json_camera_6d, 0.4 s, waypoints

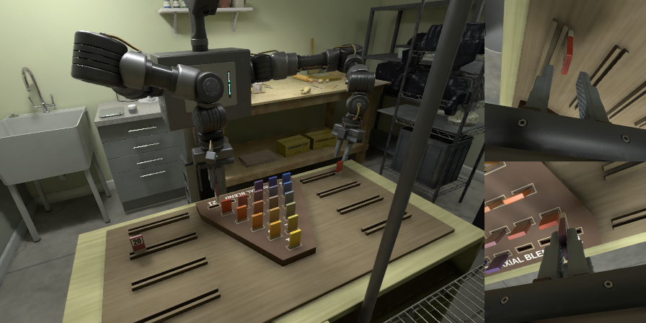R -80 70 771, 3 89 46, -95 17 -25, 6. L 395 -21 1021, -17 93 33, 54 37 -76, 29. Base. Camera 571, -4 -89 -46
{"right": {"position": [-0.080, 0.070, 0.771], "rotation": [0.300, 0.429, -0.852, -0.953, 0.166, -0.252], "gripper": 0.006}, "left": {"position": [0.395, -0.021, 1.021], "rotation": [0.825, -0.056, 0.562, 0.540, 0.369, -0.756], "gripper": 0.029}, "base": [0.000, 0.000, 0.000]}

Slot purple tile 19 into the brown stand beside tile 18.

{"right": {"position": [-0.033, 0.045, 0.819], "rotation": [-0.494, 0.417, -0.763, -0.869, -0.202, 0.452], "gripper": 0.004}, "left": {"position": [0.395, -0.021, 1.021], "rotation": [0.825, -0.055, 0.562, 0.540, 0.369, -0.756], "gripper": 0.029}, "base": [0.000, 0.000, 0.000]}
